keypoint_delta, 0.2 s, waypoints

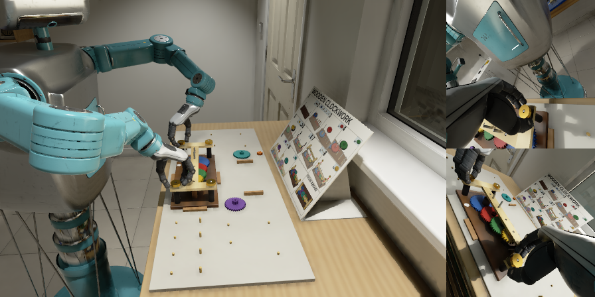R -140 471 722, -1 100 -1, 90 1 44, 32, tips 15 23 124, 24 69 125, 6 70 125. L -156 470 992, 1 100 0, 69 -1 72, 31, tips 16 -24 125, 24 -70 126, 7 -70 126. Base. Camera 564, 0 45 89, 100 1 0

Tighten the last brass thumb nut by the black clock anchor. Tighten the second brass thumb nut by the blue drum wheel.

R501500500507500477489500523t499496500i500503500m500503500 L499500502484500514516500480t500503500i500497500m500497500 B500500500
